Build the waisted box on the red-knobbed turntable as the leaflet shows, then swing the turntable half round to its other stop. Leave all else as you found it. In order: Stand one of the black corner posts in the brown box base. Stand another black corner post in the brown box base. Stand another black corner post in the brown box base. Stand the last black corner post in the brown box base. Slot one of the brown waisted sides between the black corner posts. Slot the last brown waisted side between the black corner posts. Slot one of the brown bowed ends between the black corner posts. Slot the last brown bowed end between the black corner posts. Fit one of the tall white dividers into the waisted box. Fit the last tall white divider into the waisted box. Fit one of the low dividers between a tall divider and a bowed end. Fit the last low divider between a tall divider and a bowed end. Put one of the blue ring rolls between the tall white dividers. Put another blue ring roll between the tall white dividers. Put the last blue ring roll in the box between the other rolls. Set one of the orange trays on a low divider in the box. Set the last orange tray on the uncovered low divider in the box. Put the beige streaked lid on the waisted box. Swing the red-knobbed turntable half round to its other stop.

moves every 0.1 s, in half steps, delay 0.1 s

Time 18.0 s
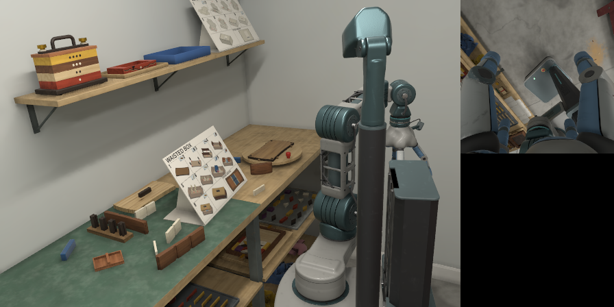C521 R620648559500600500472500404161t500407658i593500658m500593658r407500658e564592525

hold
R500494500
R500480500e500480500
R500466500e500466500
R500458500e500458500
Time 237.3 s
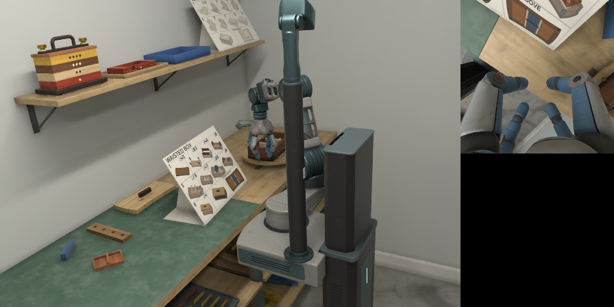C521 R519668682500600500563500577051t500465657i535500657m500535657r465500658e548586618

hold
hold
hold
hold
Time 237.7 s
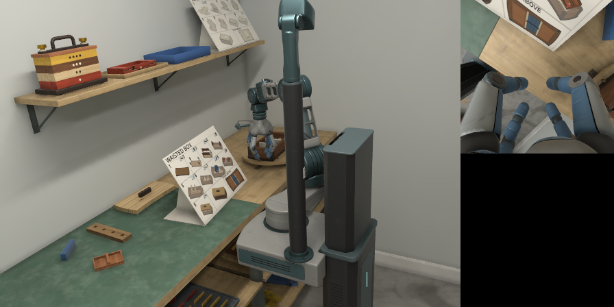C521 R519669682500600500563500578051t500465657i535500657m500535657r465500658e548586618

R487500482500496500500 B500500500
R469500460500490500500
R448498434501484502500
R433496417499482503500
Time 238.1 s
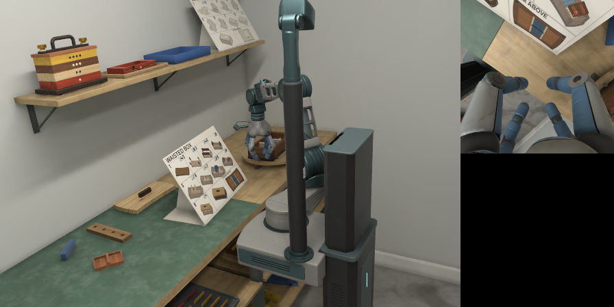C521 R514669677500600500559500581051t500465657i535500657m500535657r465500658e548585614

R427496407499480503500
R423498404499478503500
R423498401499478503500
R423498401499478503500
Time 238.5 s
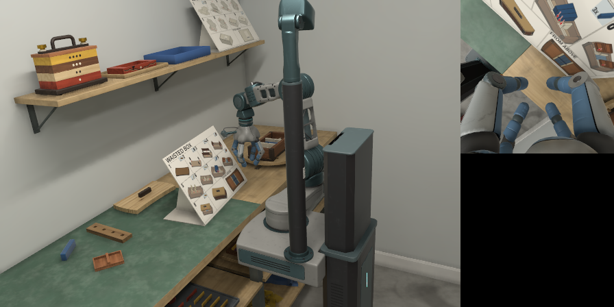C521 R499668657498600501546500589051t500465657i535500657m500535657r465500658e549583606

R424498403499478503500
R423498404499476503500
R423498404499476503500
R422498402499478503500
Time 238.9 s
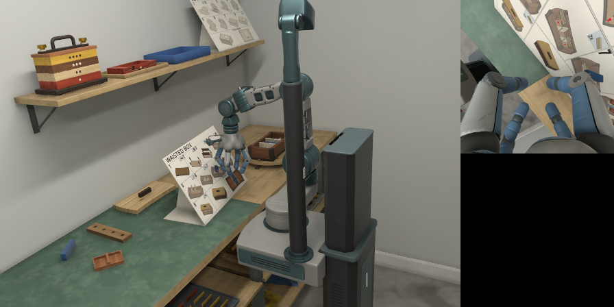C521 R482668637496600501531500595051t500465657i535500657m500535657r465500658e546583606

R423498401499478503500
R424498403499478503500
R423498404499478503500e444504504
R423498404499478503500
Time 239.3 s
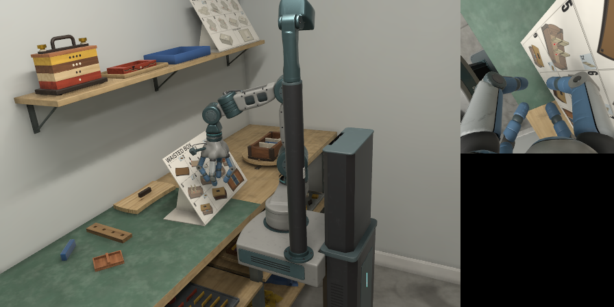C521 R466667616495600501515500599051t500465657i535500657m500535657r465500658e537583608

R424498403499478503500
R423498404499476503500
R419500406501476502500
R419500409502478503500
